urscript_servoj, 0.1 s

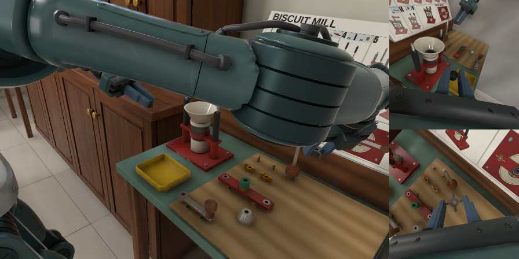R joints 68 67 -79 68 -69 61 -60, 536 -450 142, 31 38 -87, 78 -63 0, 37. L joints 47 42 -76 121 -130 26 6, 386 -40 179, 28 -86 -42, -95 -32 1, 17. Torso joints 460. Base. Camera -46 -604 466, 66 59 -47, 68 -73 3
servoj([1.1835, 1.1766, -1.3737, 1.1831, -1.2035, 1.0705, -1.0458]) # right
rq_move(170) # right
servoj([0.8172, 0.7407, -1.3350, 2.1087, -2.2717, 0.4596, 0.1032]) # left
rq_move(216) # left
set_torso([0.460])
set_base([0.000, 0.000, 0.0000])

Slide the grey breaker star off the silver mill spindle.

servoj([1.0748, 1.1196, -1.3711, 1.0877, -1.1584, 0.9896, -1.1567]) # right
rq_move(193) # right
rq_move(254) # left
set_base([0.000, 0.000, 0.0002])
